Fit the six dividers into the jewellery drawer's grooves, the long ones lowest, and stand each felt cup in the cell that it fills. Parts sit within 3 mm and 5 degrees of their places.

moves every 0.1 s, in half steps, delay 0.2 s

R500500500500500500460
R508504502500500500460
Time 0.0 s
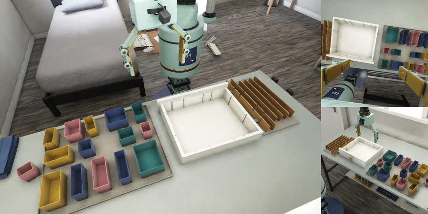C547 R491596389500600500405500469176e512427468

R522508504500500500460
R545520507500500500460
R571532513500500500460
R592542517500500500460
R606546520500500500460
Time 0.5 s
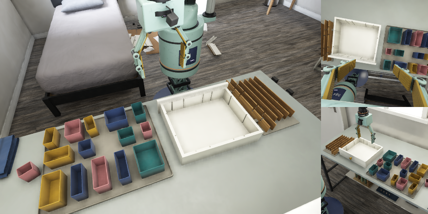C547 R498599390500600500405500469138e514427467

R612548521498500498460
R612550521499500496460
R612550523501500496460
R612550521501500496460
R612550521501498494460
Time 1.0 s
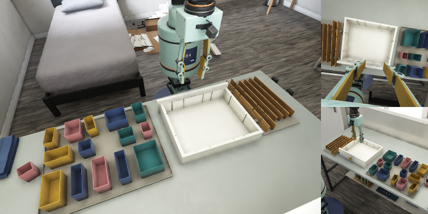C547 R527612395498600500405498469065e527429461

R612550523499498494469
R612550523
R614548523
R612550521
R612552521
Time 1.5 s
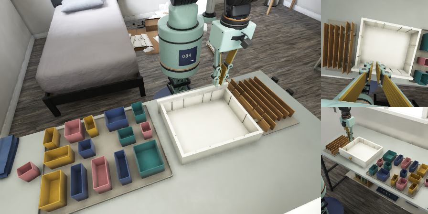C547 R557626401498600499405497469013e545435452

R610552521
R608554520501500494500
R592556517
R569554512
R541546508
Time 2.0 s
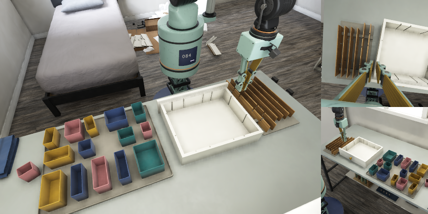C547 R586640406498600500405498469013e568444445

R518536504
R504522501
R500508500
hold
R500500500
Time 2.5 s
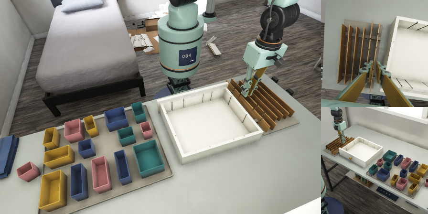C547 R594650407499600500405499469013e578452438

hold
R500510500
R500522500
R502540500
R502552502
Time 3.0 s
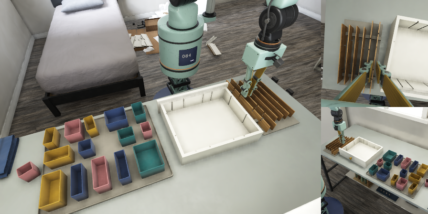C547 R594651407500600500405500469013e578453437

R500550500
R498536500
R500518500
hold
R500500500
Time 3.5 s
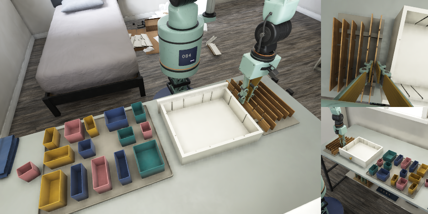C547 R594662407500600500405500469013e583462429

R500500500500500500487
hold
hold
hold
hold
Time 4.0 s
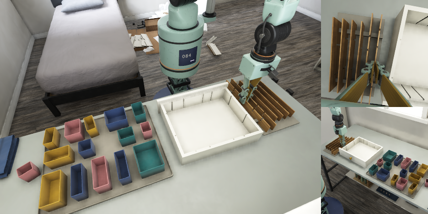C547 R594663407500600500405500469003e583463428

hold
R500484500
R500464500
R498432500
R491410492500504500500
R469404473502524500500
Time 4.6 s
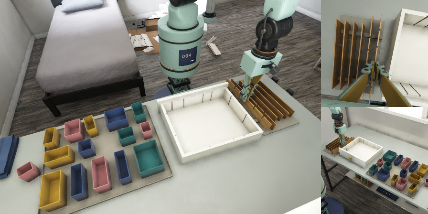C547 R594655407500600500405500469003e580456434

R445418450502546500500
R430450435502564500500
R426476432500576502500
R428496434499580504500
R431500439499582504500
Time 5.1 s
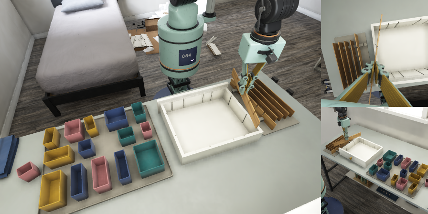C547 R582637397501600501400501506003e565445442

R431502437497582504500
R431504439497582504500
R426504434497582504500
R424506431497578504500
R429514437500564502500
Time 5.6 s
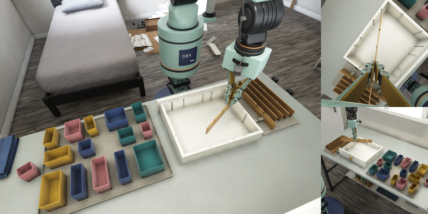C547 R562637378501600501438500579003e549449432

R441522447498546502500
R464528468497524504500
R486528487
R499520496
R500506500498500502500
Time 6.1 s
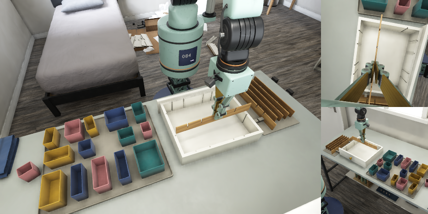C547 R549642367501600501469499595003e541454425

hold
hold
R500506500500504500500
R500510500500506500500
R502514500
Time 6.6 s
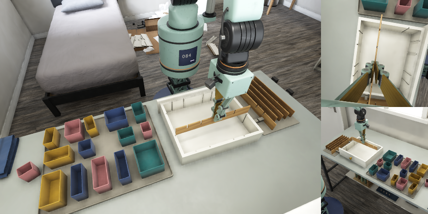C547 R549643367500600500470500595003e542455423

R502512500
R500512500
R498512500
R500508500
hold
